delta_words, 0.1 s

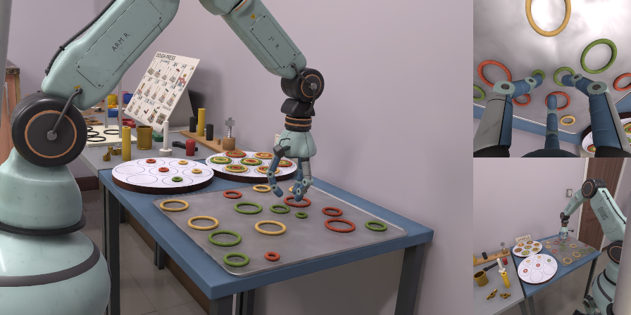R 147 359 1044, -1 100 1, -49 -1 87, 36, tips 0 -26 147, 23 13 147, -22 13 147. Base. Camera 419, 1 26 96, 100 -5 0

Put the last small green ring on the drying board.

R right 23 down 17 near 13 ccw 5 close 1t500500500i500500500m500500500
